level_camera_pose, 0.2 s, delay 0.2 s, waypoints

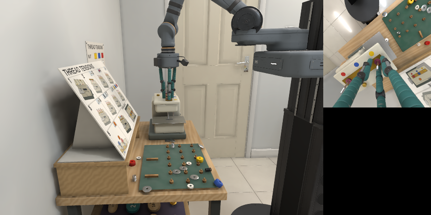R 28 212 979, -1 100 0, 12 0 -99, 30. Base. Camera 413, -1 26 96, 100 2 0
R507553495499600500512500401030 B500500500

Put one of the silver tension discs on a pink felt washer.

R506541488499600500513500401038
